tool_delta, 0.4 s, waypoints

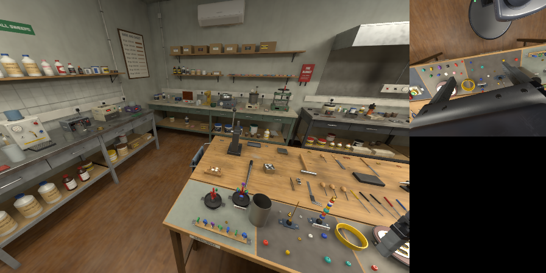R 473 376 150, 0 100 0, -98 0 20, 110. Base. Camera 709, 0 46 89, 100 0 0

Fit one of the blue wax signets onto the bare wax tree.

R446634512500500490500
